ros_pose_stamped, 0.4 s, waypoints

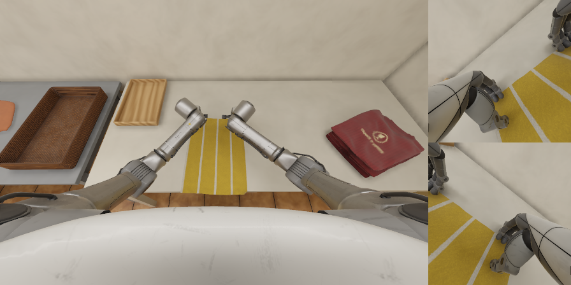R 662 -117 18, -7 0 -100, 100 -2 -7, 45, tips 14 20 134, 25 82 135, 7 81 135, -11 82 131. L 671 100 18, -8 0 -100, -99 9 8, 40, tips 14 -23 134, 25 -78 135, 6 -78 135, -11 -79 131. Base. Head 0 60. Camera 119 0 740, 49 0 -87, 0 -100 0
right_pose: {position: {x: 0.6616, y: -0.1170, z: 0.0178}, orientation: {x: -0.713, y: -0.701, z: 0.024, w: 0.023}}
right_gripper: {position: 0.0454}
right_thumb: {thumb_x: 0.0135, thumb_y: 0.0198, thumb_z: 0.1343}
right_index: {index_x: 0.0250, index_y: 0.0822, index_z: 0.1349}
right_middle: {middle_x: 0.0066, middle_y: 0.0807, middle_z: 0.1350}
right_ring: {ring_x: -0.0114, ring_y: 0.0818, ring_z: 0.1311}
left_pose: {position: {x: 0.6706, y: 0.0997, z: 0.0180}, orientation: {x: 0.675, y: -0.737, z: -0.026, w: 0.027}}
left_gripper: {position: 0.0396}
left_thumb: {thumb_x: 0.0140, thumb_y: -0.0226, thumb_z: 0.1337}
left_index: {index_x: 0.0247, index_y: -0.0783, index_z: 0.1352}
left_middle: {middle_x: 0.0064, middle_y: -0.0784, middle_z: 0.1348}
left_ring: {ring_x: -0.0112, ring_y: -0.0787, ring_z: 0.1315}
base: {forward: 0.0000, left: 0.0000, turn_left: 0.000}
head: {pan: 0.001, tilt: 1.052}

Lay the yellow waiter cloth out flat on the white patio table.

right_pose: {position: {x: 0.6951, y: -0.1181, z: 0.0140}, orientation: {x: -0.710, y: -0.703, z: 0.028, w: 0.026}}
right_gripper: {position: 0.0484}
right_thumb: {thumb_x: 0.0138, thumb_y: 0.0189, thumb_z: 0.1340}
right_index: {index_x: 0.0257, index_y: 0.0866, index_z: 0.1359}
right_middle: {middle_x: 0.0066, middle_y: 0.0837, middle_z: 0.1361}
left_pose: {position: {x: 0.7017, y: 0.1001, z: 0.0141}, orientation: {x: 0.677, y: -0.735, z: -0.029, w: 0.027}}
left_gripper: {position: 0.0425}
left_thumb: {thumb_x: 0.0140, thumb_y: -0.0216, thumb_z: 0.1337}
left_index: {index_x: 0.0249, index_y: -0.0841, index_z: 0.1361}
left_middle: {middle_x: 0.0063, middle_y: -0.0790, middle_z: 0.1354}
left_ring: {ring_x: -0.0112, ring_y: -0.0789, ring_z: 0.1310}
base: {forward: 0.0001, left: 0.0000, turn_left: 0.000}
head: {pan: 0.000, tilt: 1.052}
